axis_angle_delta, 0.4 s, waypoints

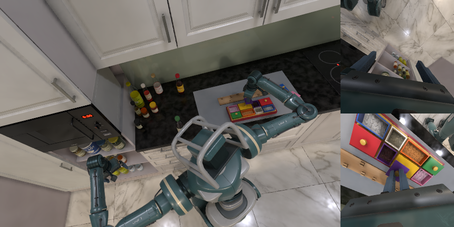R 262 -505 105, 1 0 -100, -34 94 0, 12. L 336 421 205, 0 0 -100, 0 100 0, 110. Base. Camera -152 150 1118, 55 -16 -82, -55 -81 -21

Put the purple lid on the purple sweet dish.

right position: -3.3 -3.6 -1.6; rotation: 0.10 0.16 0.98 2.3; gripper: 0.0
left position: 0.0 0.0 0.0
base: 0.0 0.0 0.0
